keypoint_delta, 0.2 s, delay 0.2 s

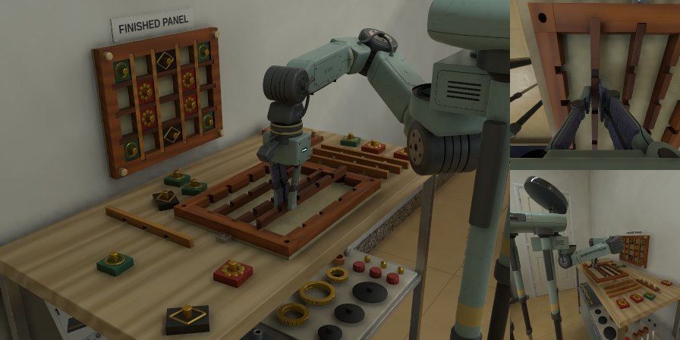R 52 492 1036, 0 100 1, -79 -1 61, 11. Base. Camera 548, -1 38 93, 100 3 0

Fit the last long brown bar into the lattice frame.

R500509500491500508509500494 B500500500
